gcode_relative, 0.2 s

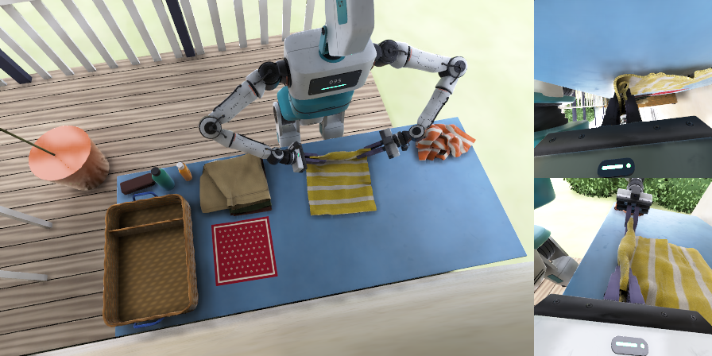R 313 -49 25, 4 88 -48, 100 -5 0, 11. L 331 123 34, -4 -88 -48, 100 -5 0, 11. Base. Camera 850 -400 1296, -37 6 -93, 22 98 -3

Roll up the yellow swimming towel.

T1 G91 G1 X1.8 Y-0.6 Z14.8 A2.0 B-0.1 C0.0 S5.0
T2 G91 G1 X0.2 Y0.1 Z12.4 A-2.0 B0.2 C-0.1 S5.5
